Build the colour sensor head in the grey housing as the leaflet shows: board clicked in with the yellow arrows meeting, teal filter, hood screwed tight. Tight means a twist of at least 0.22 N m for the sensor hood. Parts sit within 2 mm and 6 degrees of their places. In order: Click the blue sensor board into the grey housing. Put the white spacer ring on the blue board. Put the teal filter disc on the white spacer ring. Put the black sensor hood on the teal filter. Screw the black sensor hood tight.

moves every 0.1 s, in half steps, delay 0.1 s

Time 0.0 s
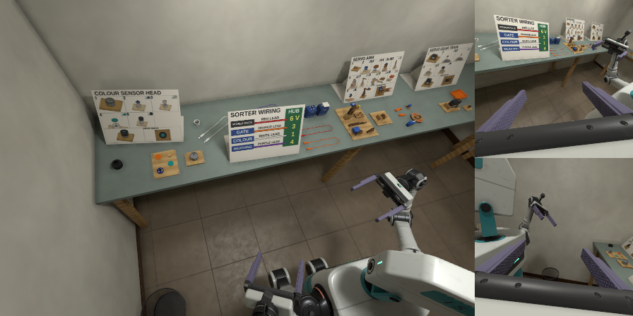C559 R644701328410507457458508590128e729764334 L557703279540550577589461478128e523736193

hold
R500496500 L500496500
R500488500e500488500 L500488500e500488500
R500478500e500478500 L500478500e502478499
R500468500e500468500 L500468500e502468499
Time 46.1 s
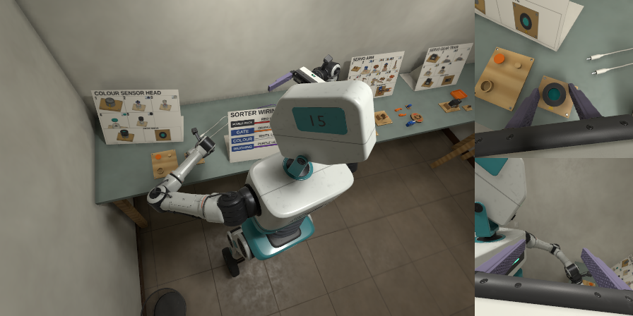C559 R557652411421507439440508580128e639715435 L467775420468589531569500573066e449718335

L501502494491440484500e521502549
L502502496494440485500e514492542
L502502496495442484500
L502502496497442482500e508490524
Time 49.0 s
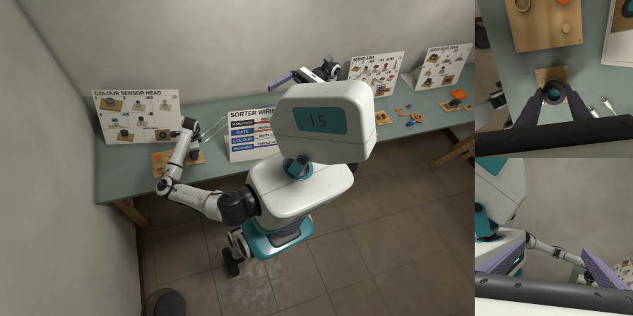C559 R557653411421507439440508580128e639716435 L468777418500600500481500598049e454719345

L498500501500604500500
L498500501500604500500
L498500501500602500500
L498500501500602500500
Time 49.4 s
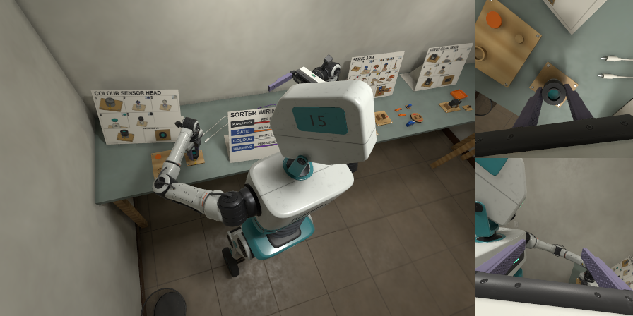C559 R557653411421507439440508580128e639716435 L468777418500600500557500583049e452715345

L498500501500604500500
L498500501501604502500
L498500501501602502500
L498500501500602500500
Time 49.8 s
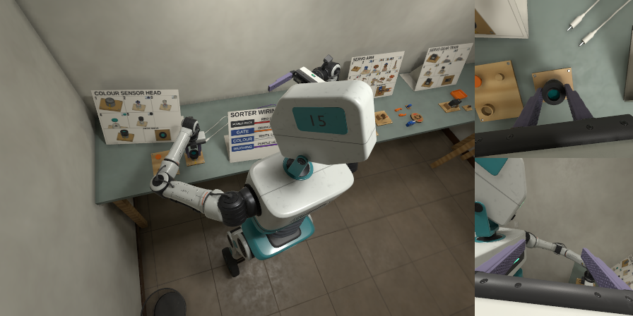C559 R557653411421507439440508580128e639716435 L468777418500600500598500518049e450712345

L498500501500604500500
L498500501501604502500
L498500501501602502500
L498500501500602500500
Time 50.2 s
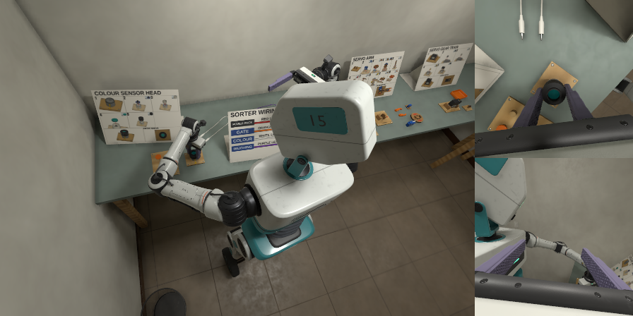C559 R557653411421507439440508580128e639716435 L468777418500600500582500442049e449709345

L498500501500604500500
L498500501501604502500
L498500501501602502500
L498500501500602500500
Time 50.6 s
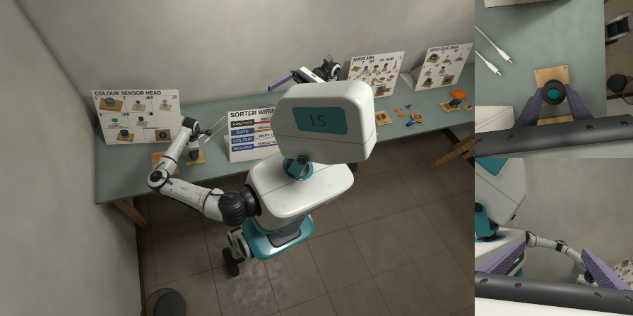C559 R557653411421507439440508580128e639716435 L468777418500600500516500401049e448706346

L498500501500604500500
L498500501500604500500
L498500501500602500500
L498500501500600500500
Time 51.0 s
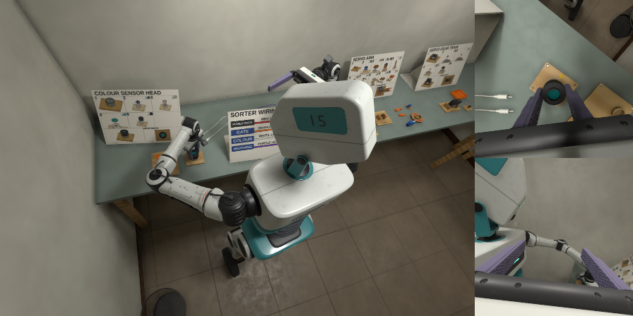C559 R557653411421507439440508580128e639716435 L468777418500600500441500419049e448704346

L498500501500588500500
L498500501500570500510
L498500501500540500509
L498500501500514500500
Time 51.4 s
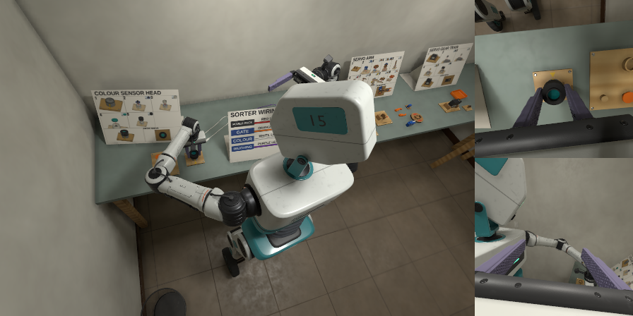C559 R557653411421507439440508580128e639716435 L468777418500600500404500472049e447702346

hold
L502502499500494500500
L502500499500468500500
L500500500500440500500
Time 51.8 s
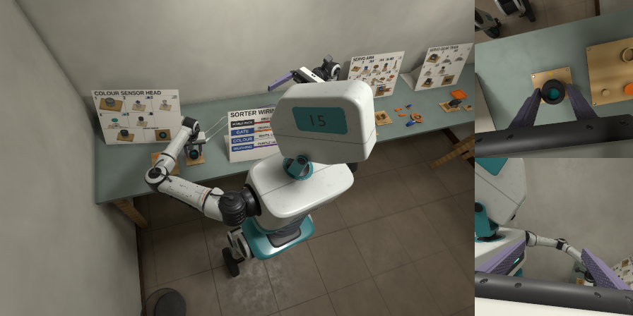C559 R557653411421507439440508580128e639716435 L468777418500600500403500477058e447702347

L501500502500416500500
L500500500500400500500
L500500500500394500500
L500500500500394500500
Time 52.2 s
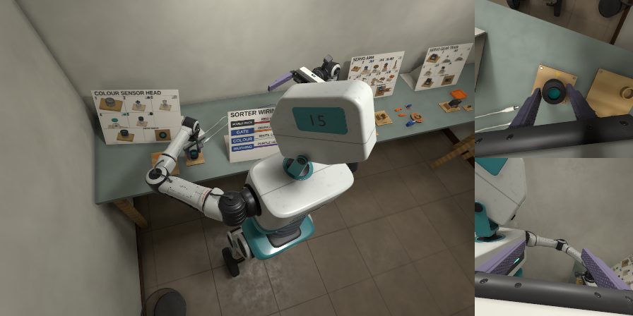C559 R557653411421507439440508580128e639716435 L468777418500600500433500426058e448704346

L500500500500394500500
L500500500500394500500
L502502499500394500500
L500500500501392502500
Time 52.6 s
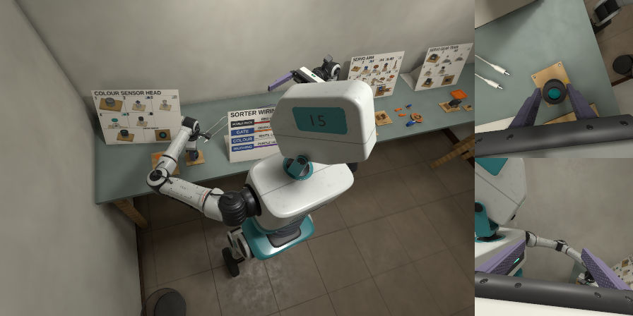C559 R557653411421507439440508580128e639716435 L468777418500600499509499400058e448706346

L500500500501392502500
L500500500502394499500
L500500500502394499500
L500500500500392500500
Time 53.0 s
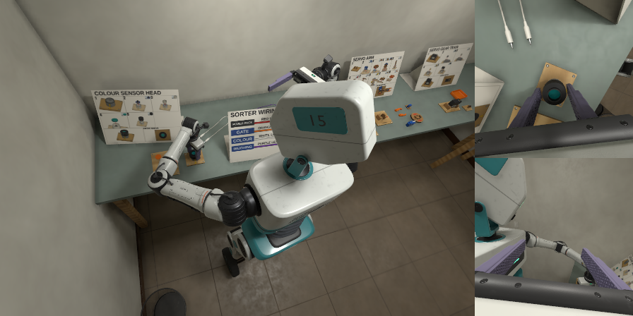C559 R557653411421507439440508580128e639716435 L468777418500600500579500439058e449709345

L501500502500392500500
L500500500500394500500
L499500498500394500500
L500500500500394500500
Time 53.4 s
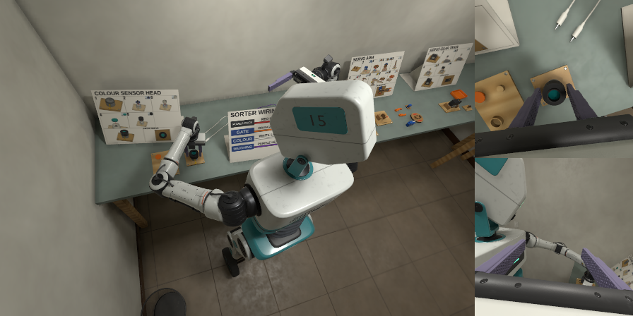C559 R557653411421507439440508580128e639716435 L468777418500600500599500517058e450711345

L500502500500392500500
L500500500500392500500
L500500500500394500500
L500500500498394501500
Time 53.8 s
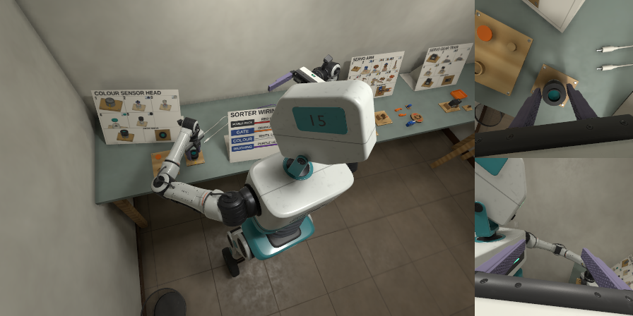C559 R557653411421507439440508580128e639716435 L468777418500600500555499584058e451715345

L500500500500394500500
L500500500500394500500e514524499
L500500500500392500500
L500502500500394500500
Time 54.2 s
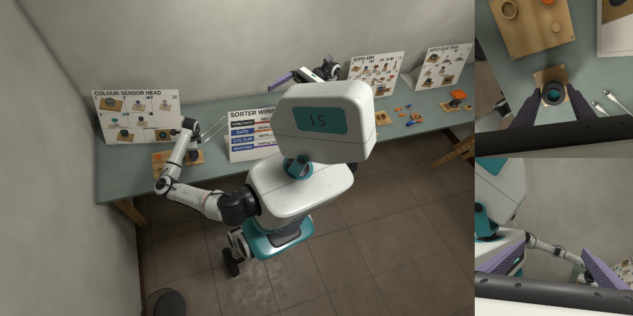C559 R557652411421507439440508580128e639715435 L468777418500600500476500597058e454719345

L500500500500410500500
L502500499500430500460
L500500500498460501460
L500500500498488501460
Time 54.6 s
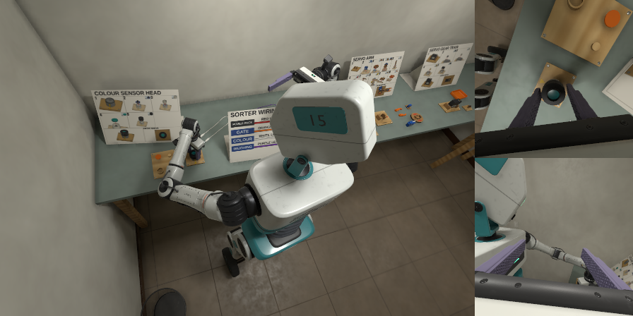C559 R557653411421507439440508580128e639715435 L468777418500600501420500560058e456723345

L500500500500500500500
L498500501500500500460
L498500501500500500490
L498500501500500500490
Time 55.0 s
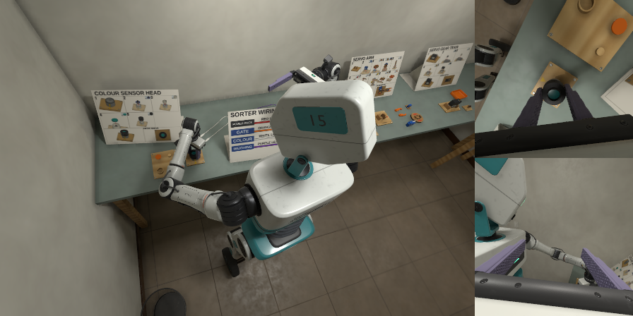C559 R557653411421507439440508580128e639715435 L468777418500600500416500555049e457723345

L498500501500502500490
hold
hold
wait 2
L498500501500530500500
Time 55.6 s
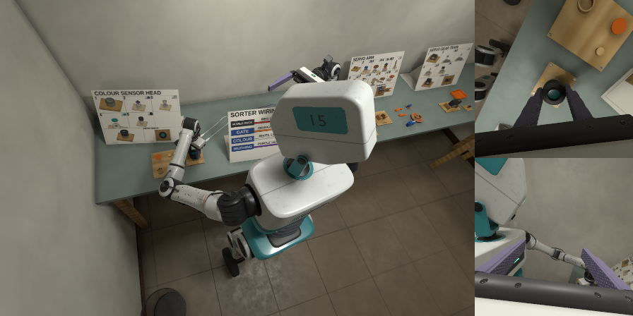C559 R557653411421507439440508580128e639715435 L468777418500600500417500555049e457723345

L498500501500562500500
L498500501500584500500
L498500501500600500500
L498500501500608500500
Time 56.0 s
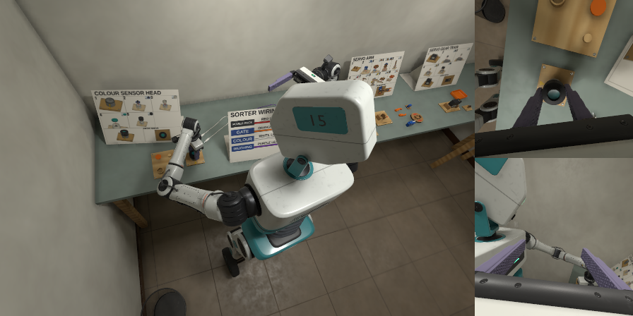C559 R557653411421507439440508580128e639715435 L468777418500600500445500584049e455721345

L498500501500608500500
L498500501500608500500
L498500501500608500500
L498500501500608500500
